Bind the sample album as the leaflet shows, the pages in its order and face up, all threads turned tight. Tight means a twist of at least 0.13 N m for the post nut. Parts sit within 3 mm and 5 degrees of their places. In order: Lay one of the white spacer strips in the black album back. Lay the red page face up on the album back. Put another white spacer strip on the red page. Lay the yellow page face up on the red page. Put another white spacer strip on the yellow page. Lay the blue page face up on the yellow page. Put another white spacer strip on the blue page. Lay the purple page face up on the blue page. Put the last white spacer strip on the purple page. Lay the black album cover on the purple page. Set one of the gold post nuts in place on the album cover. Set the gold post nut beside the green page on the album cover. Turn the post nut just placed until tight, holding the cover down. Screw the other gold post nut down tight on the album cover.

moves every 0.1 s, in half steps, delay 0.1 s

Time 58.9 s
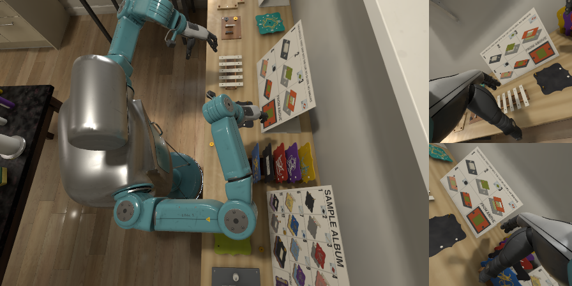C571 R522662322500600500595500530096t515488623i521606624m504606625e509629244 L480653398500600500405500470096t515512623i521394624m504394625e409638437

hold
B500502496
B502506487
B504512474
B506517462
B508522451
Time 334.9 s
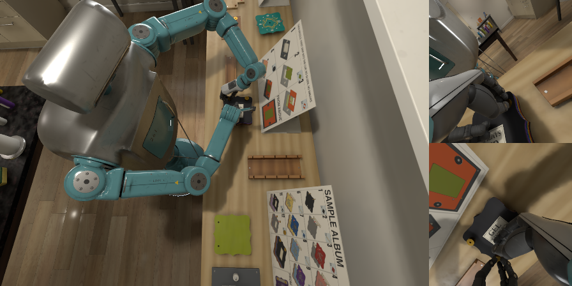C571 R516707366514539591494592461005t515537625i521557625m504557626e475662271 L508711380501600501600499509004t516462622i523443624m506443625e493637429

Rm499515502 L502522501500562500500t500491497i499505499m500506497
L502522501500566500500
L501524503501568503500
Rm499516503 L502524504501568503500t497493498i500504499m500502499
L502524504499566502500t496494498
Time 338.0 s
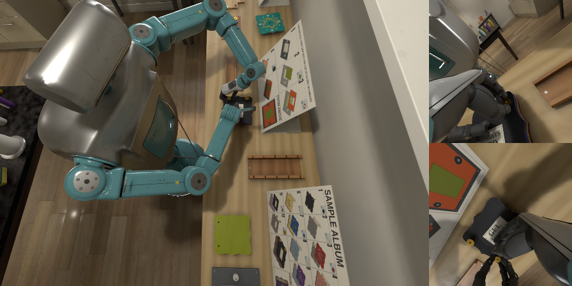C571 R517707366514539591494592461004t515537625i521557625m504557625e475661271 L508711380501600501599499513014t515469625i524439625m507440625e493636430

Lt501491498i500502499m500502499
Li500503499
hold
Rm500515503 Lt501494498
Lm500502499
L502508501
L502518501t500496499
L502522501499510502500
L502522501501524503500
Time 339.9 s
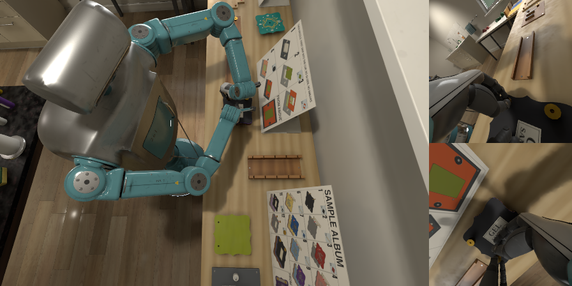C571 R516707366514539591494592461004t515537625i521557625m504557625e475662271 L507711380501600501567500426005t522460622i524439625m506442624e500636419

Lt494495499i499507498m500503499
L502522504t494494498m500504498
Lt494493497
L501520503501500503500t494492497i499507498m500505498
Rm500515503 L501510503501496503500t495491497i499508498
L501502503501490503500t495490497m500505498
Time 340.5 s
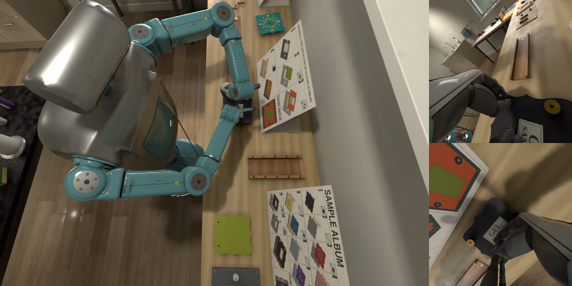C571 R516707366514539591494592461004t515537625i521557625m504557625e475662271 L507711380501600501564500423004t522460622i524440625m506442624e500635418

L501500503499486502500t495495499i499504499m500502499
L501502503499480502500t496503500i500497500m500496500e498494503
L502504501500470500500t496509501i500493500m501493501
L502504501500458500500t497510502i500492501m501492502
L504504500500444500500t498511502i500495501
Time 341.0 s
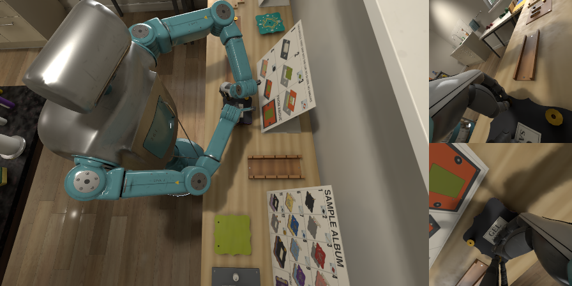C571 R516707366514539591494592461004t515537625i521557625m504557625e475661271 L507710380500600501576500435007t517462623i524441624m506440624e500635419

L506504502500432500500t499509502
L504504500500426500500t500503500
L503502502498426499500t500499500
Rm500514502 L503502502497436501500e480496532
L504502500499450502500
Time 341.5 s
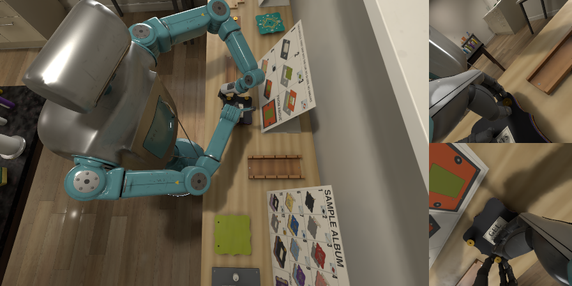C571 R516707366514539591494592461004t515537625i521557625m504557625e475661271 L507711380501600501599500489022t515473625i524435625m507436626e495637426

L504502500500472500500
Rm499515503 Lt500496500i500503500m500504500
Lt500494500i500505500m500506500
Lt500494500i500505500
Lt501497499i500501500m500501499
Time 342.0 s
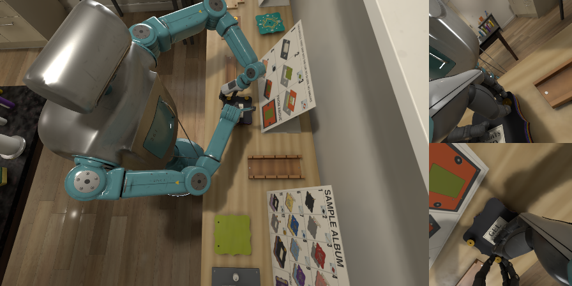C571 R517707366514539591494592461004t515537625i521557625m504557625e475661271 L507711380500600501599499513016t515469625i524438626m507439626e493636430

L502504501t501493498i500502499m499502499
hold
Rm500515503 Lt501491498i499505499m500504499
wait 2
L502512501t500493498
Rm500515502 L502520501500502500500
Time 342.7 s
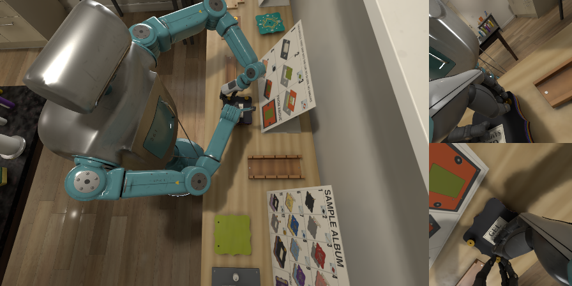C571 R516707366514539591494592461004t515537625i521557625m504557625e475661271 L507711380501600501599499513010t515466624i524440626m507442625e493636430

L502520501500516500500
L502518501499532502500
L502516501501550503500t502491498
Rm499516503 L502514504502560501500t502489497
L502514504500566500500t501488497i499506498e520498468
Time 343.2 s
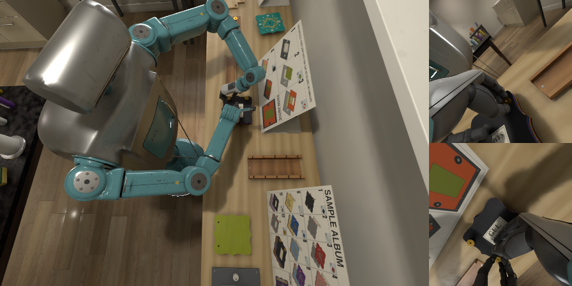C571 R516707366514539591494592461004t515537625i521557625m504556625e475662271 L507712380500600500600500492011t515467625i524439626m506444624e495637426

L502514504500568500500t499488497
L501514506500568500500
Rm499517504 L501514506500566500500
L502514504500558500500t495489496
L502514504500544500500
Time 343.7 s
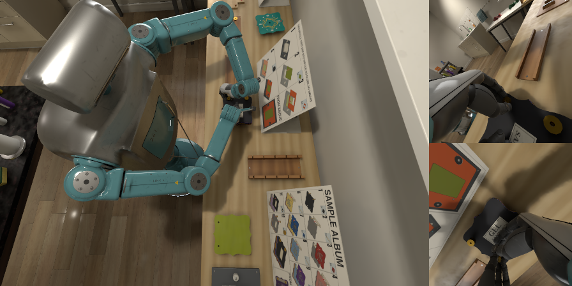C571 R516707366514539591494592461004t515537625i521557625m504557625e475661271 L507712380500600500578500438011t519467625i523437626m506444624e500636420

L502514504502526501500t492489496
Lt492487496i500508498
Rm500515502 L505514503499504502500t493485495i500509497
Lt497486496i499510497m500501500
Lt500488496
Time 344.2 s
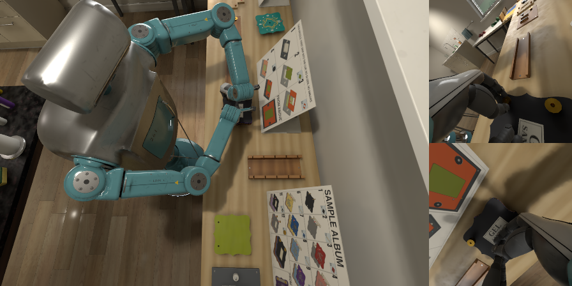C571 R516707366514539591494592461005t515537625i521557625m504558626e475661271 L506712380500600501564501423009t513465624i524438626m506445624e501636418

L504506505500498500500t501488497i499509498
L504496505500492500500
L504492505500488500500t501494499i499504499m500499500
L505494503500484500500t500500499i499500500m500500499
L505500503498476499500t501503500i500497500m500499500
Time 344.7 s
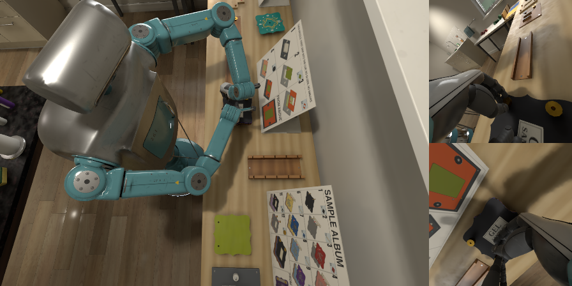C571 R516707366514539591494592461004t515537625i521557625m504557625e475661271 L507711380500600501567501426005t511463624i524440626m506445624e500635419

L506504502498464499500t500506501i500495500m500499500e496498510
Rm499515502 L506504502500450500500t500505501i500496500m500498500
L506504502500436500500t500505500i500496500m500497500
L504504500500428500500t501505500i500498500m500497500
L503502502500424500500t501503500
